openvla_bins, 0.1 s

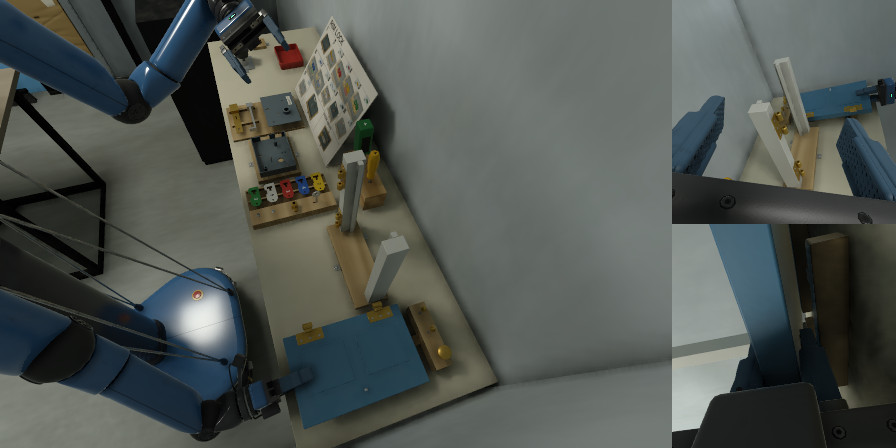R -64 342 733, 92 -31 24, -6 51 86, 27. L -151 -341 671, 54 81 -24, -80 58 16, 94. Base. Camera 862, 3 -50 -86

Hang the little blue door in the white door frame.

130 123 115 131 132 124 0 128 128 128 128 128 128 255 128 128 128
